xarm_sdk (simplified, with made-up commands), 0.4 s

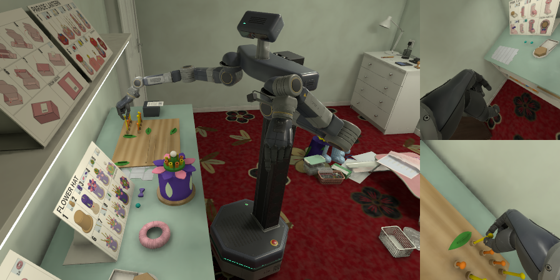R 646 -520 945, -1 1 -100, 100 -3 -1, 0, tips 15 39 124, 16 56 125, 6 44 69, -9 40 61, -21 39 55. L 302 519 1219, 0 0 -100, -64 -77 0, 26, tips 15 -18 125, 15 -75 126, 6 -44 74, -10 -40 66, -22 -39 60. Base. Camera 736 1095 1730, -32 -79 -53, -93 38 0
right.set_servo_cartesian([645.7, -520.4, 944.9, -179.7, -0.7, 88.2])
right.set_gripper_position(0)
right.move_thumb(15.4, 39.2, 124.3)
right.move_index(16.0, 56.3, 125.3)
right.move_middle(6.3, 43.7, 68.5)
right.move_ring(-9.5, 39.9, 60.6)
right.move_little(-21.1, 39.2, 54.9)
left.set_servo_cartesian([301.7, 518.7, 1219.2, -179.9, -0.3, -39.9])
left.set_gripper_position(231)
left.move_thumb(14.7, -18.4, 124.6)
left.move_index(14.8, -75.2, 125.5)
left.move_middle(6.4, -43.8, 74.4)
left.move_ring(-9.6, -39.9, 65.9)
left.move_little(-21.7, -39.0, 59.6)
base.move(0.0, 0.0, 0.0)

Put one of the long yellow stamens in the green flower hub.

right.set_servo_cartesian([636.3, -443.3, 983.0, -178.6, -2.2, 89.0])
right.move_thumb(16.2, 45.5, 122.4)
right.move_index(17.2, 50.5, 123.0)
right.move_middle(6.3, 44.8, 64.8)
right.move_ring(-10.5, 41.7, 57.9)
right.move_little(-21.1, 40.2, 53.2)
left.set_servo_cartesian([301.9, 518.8, 1219.1, -180.0, -0.3, -39.9])
left.set_gripper_position(234)
left.move_thumb(14.8, -18.0, 124.5)
left.move_index(14.7, -75.1, 125.5)
left.move_middle(6.4, -43.8, 73.8)
left.move_ring(-9.6, -39.9, 65.6)
left.move_little(-21.5, -39.0, 59.7)
